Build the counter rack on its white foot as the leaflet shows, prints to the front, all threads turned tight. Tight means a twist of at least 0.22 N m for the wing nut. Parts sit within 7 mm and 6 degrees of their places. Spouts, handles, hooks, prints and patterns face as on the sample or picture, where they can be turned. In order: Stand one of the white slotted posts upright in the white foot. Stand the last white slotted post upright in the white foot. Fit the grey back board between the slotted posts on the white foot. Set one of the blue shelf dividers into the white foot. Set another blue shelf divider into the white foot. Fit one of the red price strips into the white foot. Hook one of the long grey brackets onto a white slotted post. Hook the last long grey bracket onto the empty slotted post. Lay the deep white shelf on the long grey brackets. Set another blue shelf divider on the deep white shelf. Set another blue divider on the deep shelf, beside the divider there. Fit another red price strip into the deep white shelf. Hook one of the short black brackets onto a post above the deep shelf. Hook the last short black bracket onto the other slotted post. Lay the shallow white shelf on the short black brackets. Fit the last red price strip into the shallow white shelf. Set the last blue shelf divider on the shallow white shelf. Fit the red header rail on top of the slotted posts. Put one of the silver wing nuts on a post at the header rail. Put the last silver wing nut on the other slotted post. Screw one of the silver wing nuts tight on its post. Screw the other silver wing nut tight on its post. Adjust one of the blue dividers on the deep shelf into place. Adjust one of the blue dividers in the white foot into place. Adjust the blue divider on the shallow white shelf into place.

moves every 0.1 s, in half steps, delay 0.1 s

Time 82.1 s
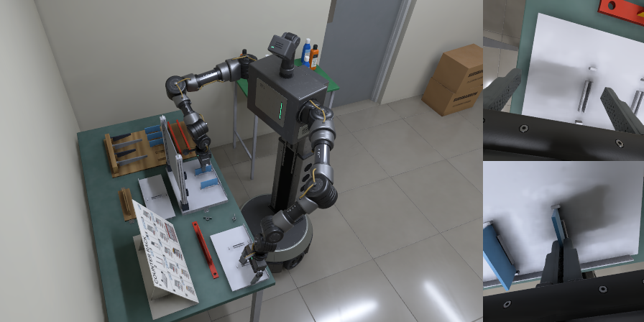C546 R459880606500600500463500593003e427779647 L516880460471596497463492593110e582777485

R500498500
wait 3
R502500499500500500515
hold
hold
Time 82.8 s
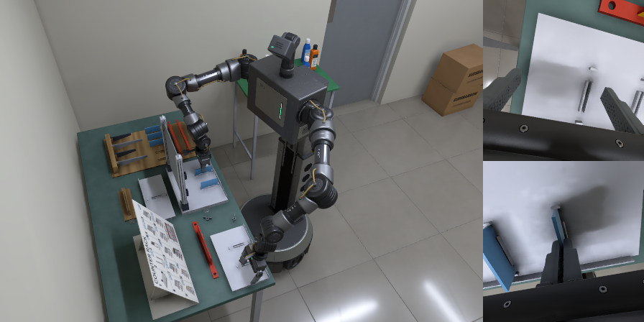C546 R459880606500600500463500593003e427779647 L516880460471596497463492593110e582777485

hold
hold
hold
R500496503
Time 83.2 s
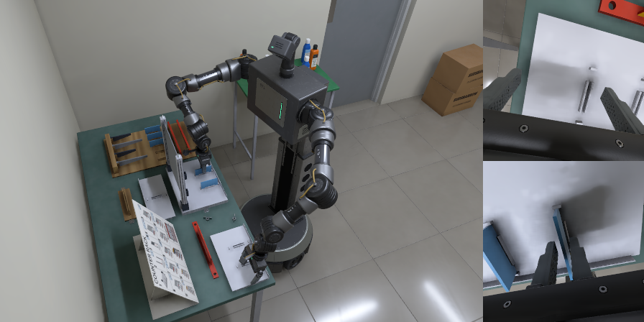C546 R459880606500600500463500593018e428779647 L516880460471596497463492593110e582777485

R500484503
R500470500
R500456500
R498448504500504500506
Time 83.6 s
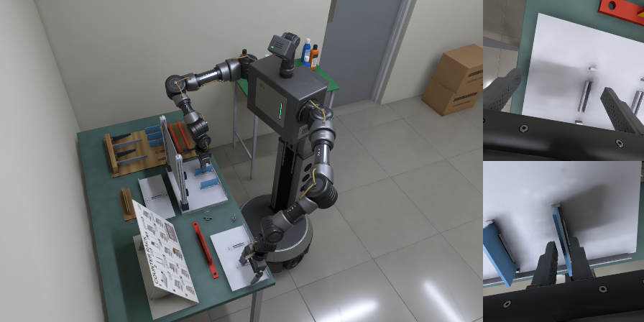C546 R459877606500600500463500593018e427777648 L516880460471596497463492593110e582777485

R494448518500518500500e489456521
R490454533500532500500
R484460545500540500500
R482464552500542500500
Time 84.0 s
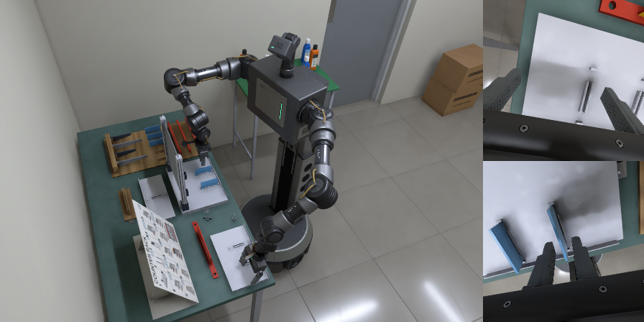C546 R458867609500600500473500596024e425770651 L516881460471596497463492593110e582777485

R482468558500540500500
R481472560498540501500
R480476562500540500500
R479480564499542498500
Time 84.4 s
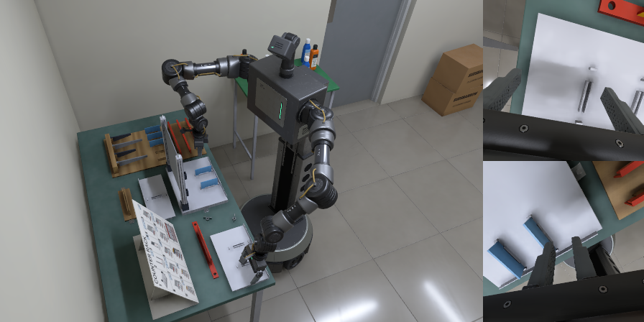C546 R454861620499600499501501600024e422765664 L516880460471596497463492593110e582777485

R478484566499542498500
R479490570500540500500e495486578
R478498576500540500500
R477506581500540500500
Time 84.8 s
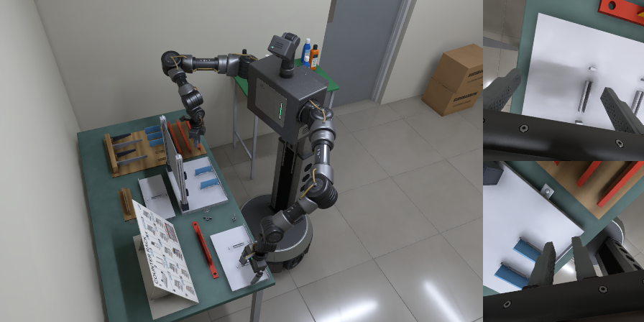C546 R450857635499600499532502595024e420762684 L516880460471596497463492593110e582777485

R478516588502540499500
R477522597502540499500
R475528601502540499500
R476530602502540499500
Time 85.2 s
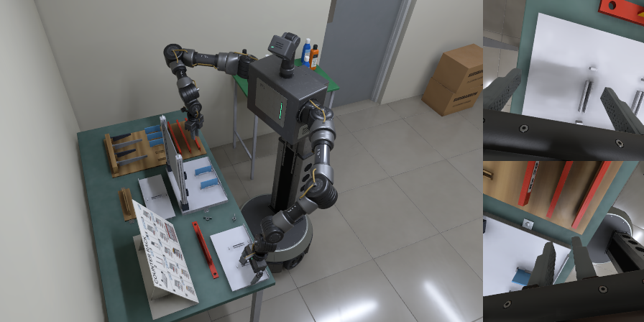C546 R445860650499600499554501584024e421765700 L516880460471596497463492593110e582777485

R478530598500540500500
R480530592500540500500e542514602
R481530583500540500500e542508586
R483528569500540500500e538510572
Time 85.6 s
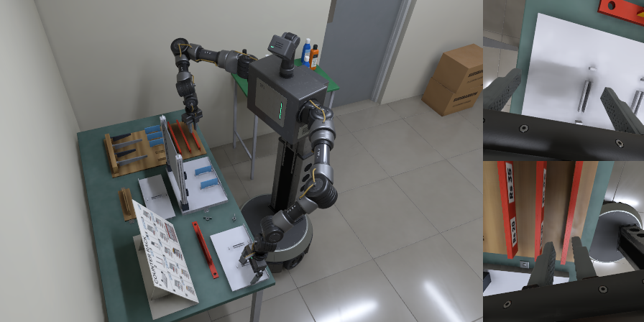C546 R440867672500600499578500563024e431770727 L516880460471596497463492593110e582777485

R486526554500540500500
R491526537502534499500
R495530519500524500500
R497532510500514500500
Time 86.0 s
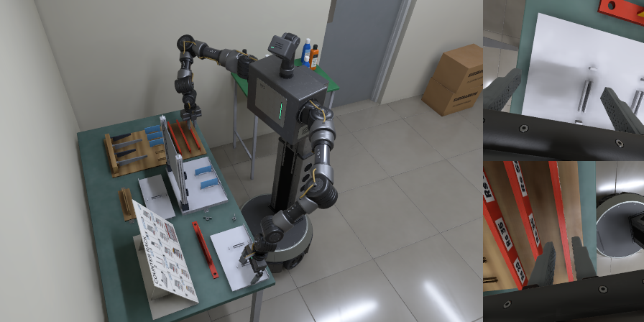C546 R438871682500600499590500543024e435772734 L516880460471596497463492593110e582777485

R500520503
hold
hold
hold
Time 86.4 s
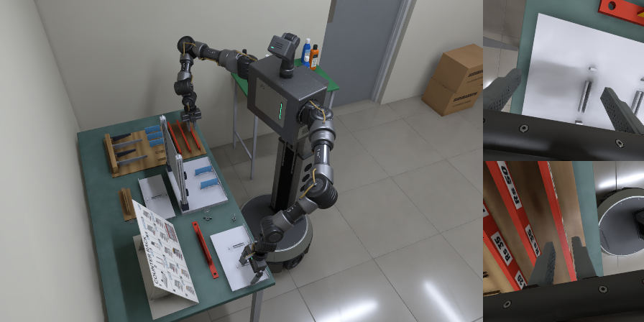C546 R438876683500600499593500537024e435773735 L516880460471596497463492593110e582777485

R500500500
R499506498
R499520498501500502500
R499532498
R502536499
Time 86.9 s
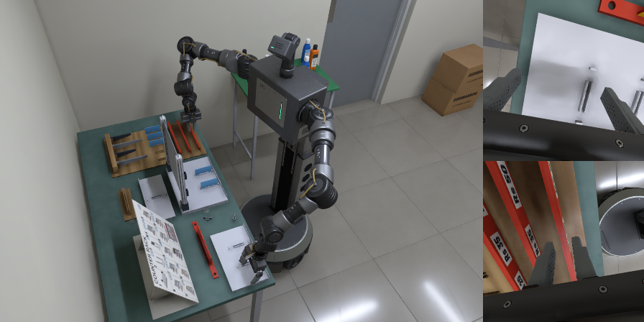C546 R438878683500600500593500537024e434775733 L516880460471596497463492593110e582777485

R500532500
R500518500
hold
hold
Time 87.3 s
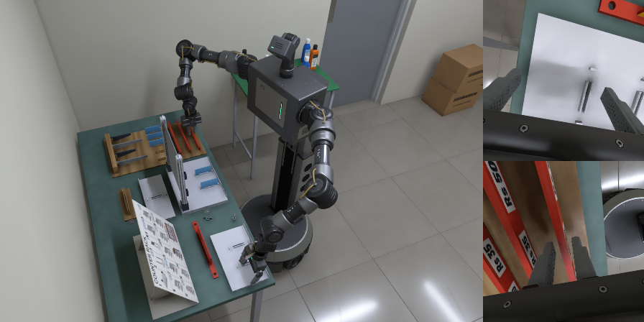C546 R438883682500600500593500537024e433777731 L516880460471596497463492593110e582777485

R501500502500500500476
R500500500
hold
hold
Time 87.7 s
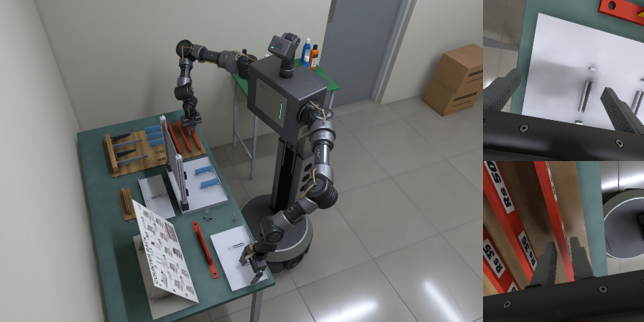C546 R438883682500600500593500538013e433777731 L516880460471596497463492593110e582777485

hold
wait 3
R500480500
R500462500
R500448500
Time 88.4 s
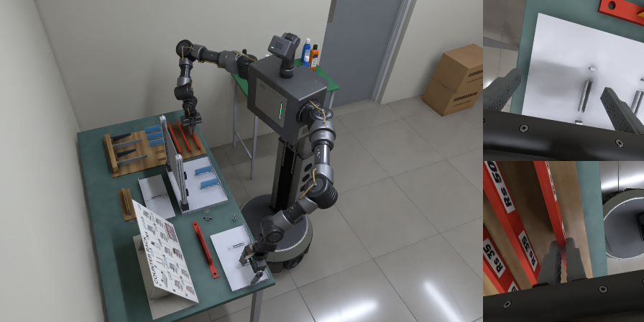C546 R438882682500600500593500538009e434776732 L516880460471596497463492593110e582777485

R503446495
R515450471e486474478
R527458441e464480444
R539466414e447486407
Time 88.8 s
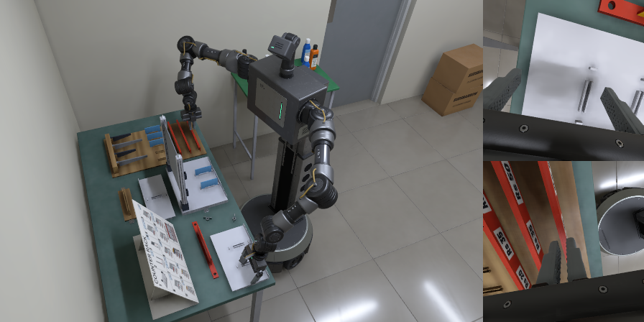C546 R439872681499600499593501537006e434772733 L516880460471596497463492593110e582777485

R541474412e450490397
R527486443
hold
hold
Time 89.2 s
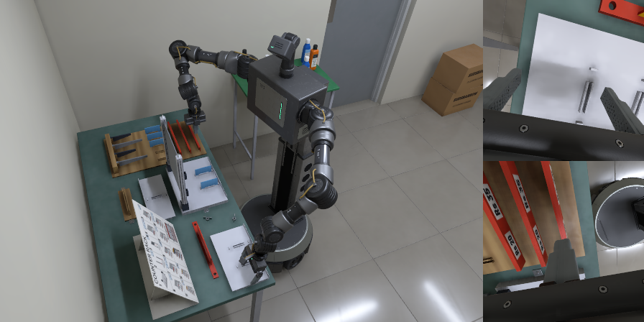C546 R445867665499600500593500538000e425770716 L516881460471596497463491592110e582777485

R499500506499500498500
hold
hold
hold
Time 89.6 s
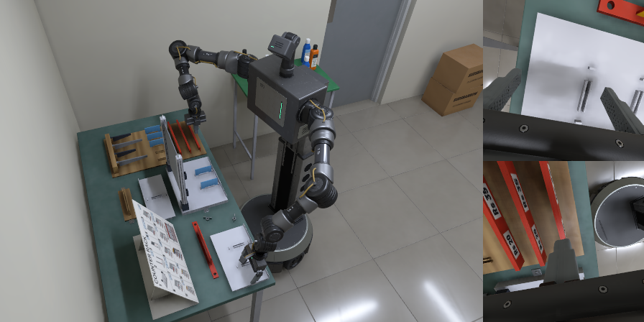C546 R446867666500600500593500537000e426770716 L516880460471596497463492593110e581777485

R492508519500500500524
R482520542
R472532565
R465538573
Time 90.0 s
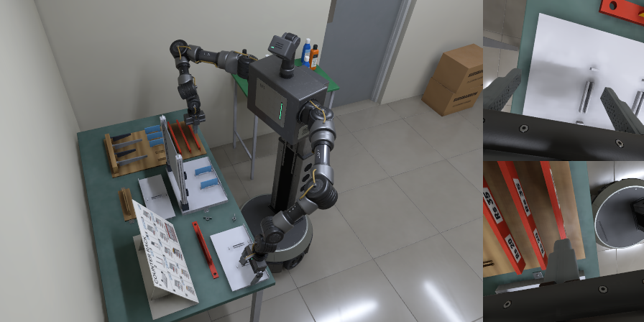C546 R443869670500600500593500537009e429772724 L516881460471596497463492593110e582777485

R469532565
R479522544
R489510521
R496504508
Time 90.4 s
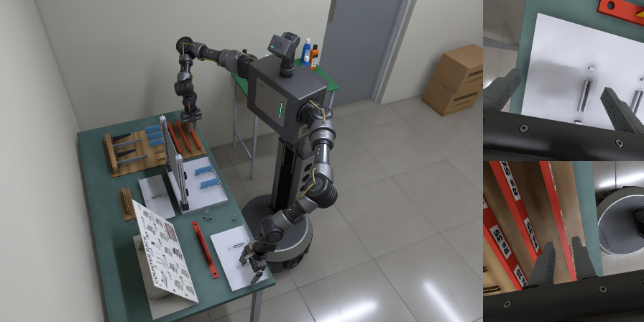C546 R438875681500600500593500537024e434773733 L516880460471596497463492593110e582777485

hold
hold
hold
R500516500
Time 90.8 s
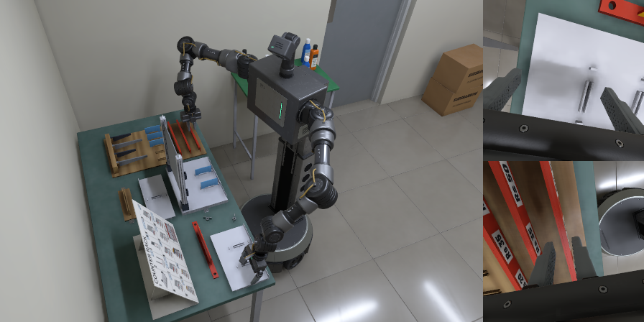C546 R438875682500600500593500537024e435773734 L516880460471596497463492593110e582777485

R501532502501500502500
R501540502
R501536502
R500524500
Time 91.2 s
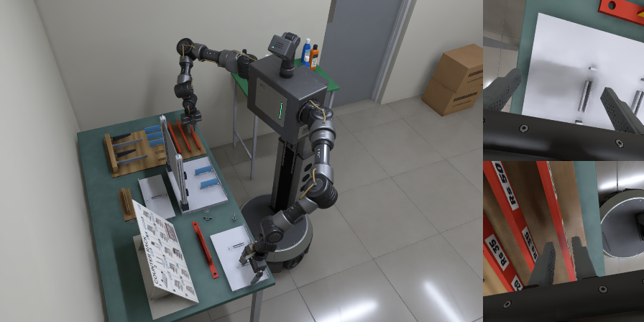C546 R438881682500600500593500537024e434777732 L516880460471596497463492593110e582777485

hold
hold
R500498500500500500476
hold
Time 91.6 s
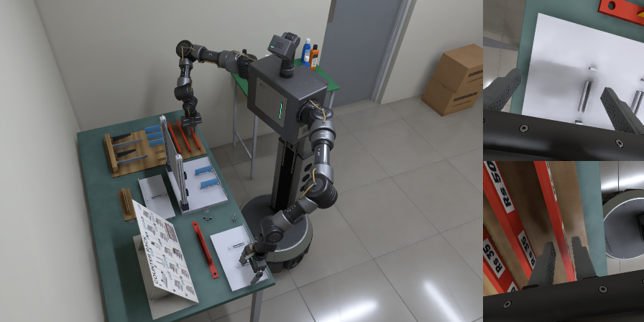C546 R438883682500600500593500537024e433777731 L516880460471596497463492593110e582777485

hold
hold
hold
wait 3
R501482502
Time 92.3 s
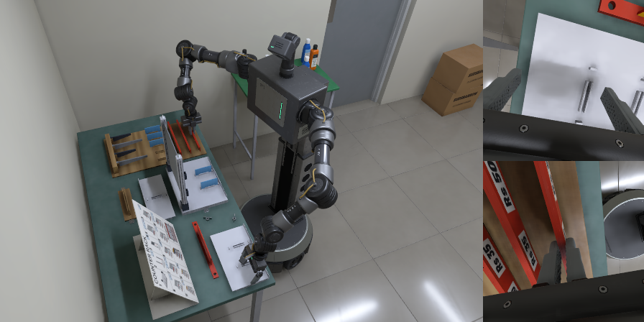C546 R438883682500600500593500538009e433777731 L516880460471596497463492593110e582777485

R501462502e504478512
R500448500e505472516
R503446495e502474506
R515450471
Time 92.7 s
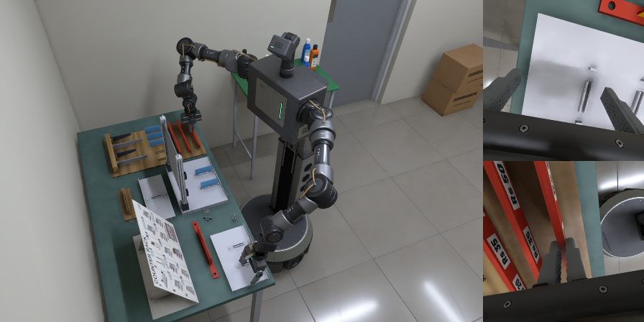C546 R438877683499600500593500537009e434774733 L516880460471596497463492593110e581777485

R527458441
R539466414
R546472400
R550476395
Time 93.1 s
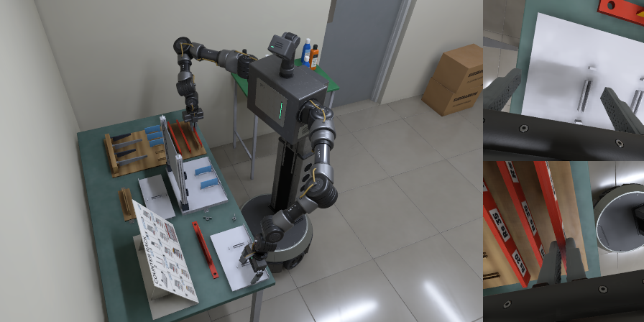C546 R442869673499600500593500537009e429771724 L516880460471596497463492593110e582777485

R553478395500500497500e456486356
R553480395e471484353 Le497498500
R551480397e482484354 Le497498500
R551482397499498498500e495488357
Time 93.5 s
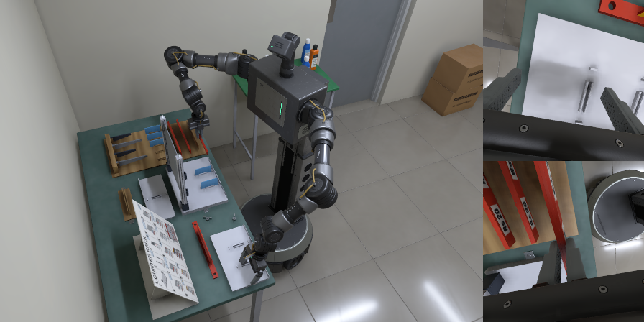C546 R453864652500600501593499537009e421768695 L516880460471596497463492593110e581777485

R554486397e506490358
R556496400e517498360
R561508402
R562520404
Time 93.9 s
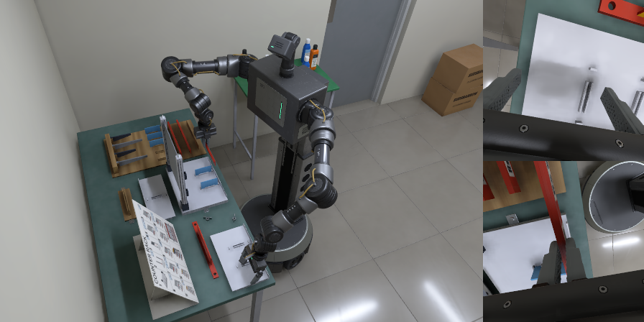C546 R463862631501600501592499538009e421767666 L516880460471596497463492593110e581777485

R560528405498502501500
R557536404
R551540409
R535550427e545538427
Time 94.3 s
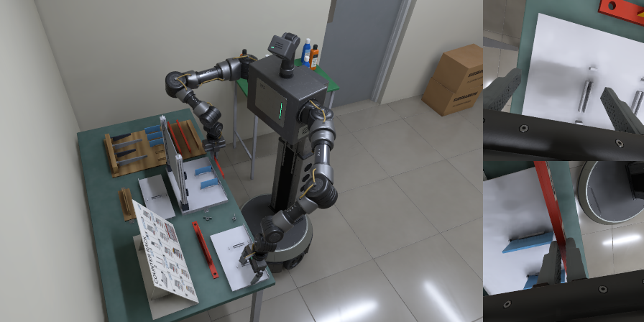C546 R475867612500600500593500537009e429772642 L516880460471596497463492593110e581777485

R516558449e531544458
R499556473498500501500e515544486
R491548489e507540499
R490530497e501522504
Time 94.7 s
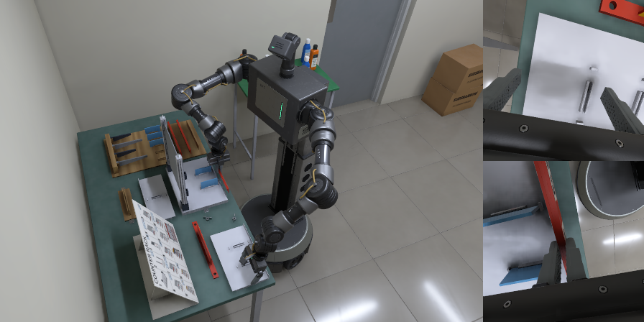C546 R480879600500600501593500537009e436783632 L516880460471596497463492593110e581777485

Re500506503
hold
hold
hold
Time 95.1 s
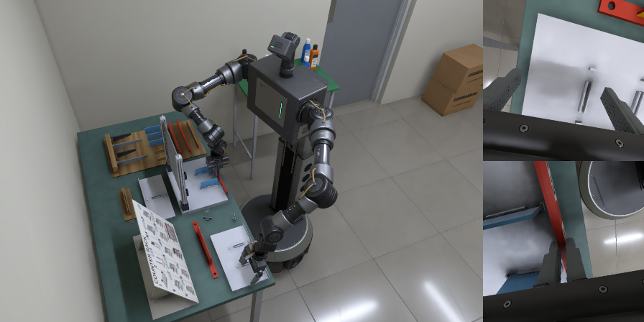C546 R479881600500600500593500537009e436784632 L516880460471596497463492593110e581777485

R497500502
R493502501502500499500
R493506501
R497510500
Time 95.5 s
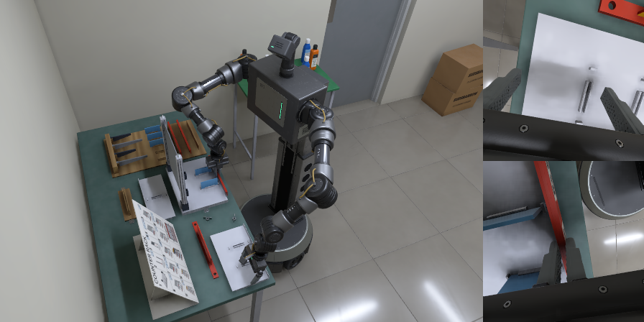C546 R478882600500600501593500537009e436784633 L516880460471596497463492593110e581777485

R500512500
R500512500
R500512500
R500512500
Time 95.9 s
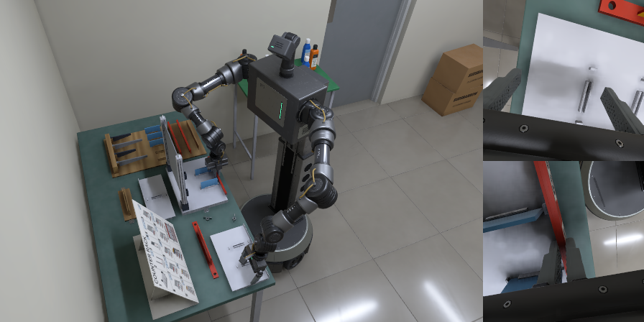C546 R477884600500600501593500537009e436785633 L516880460471596497463492593110e581777485

R501514502
R501516502
R500516503
R500500500
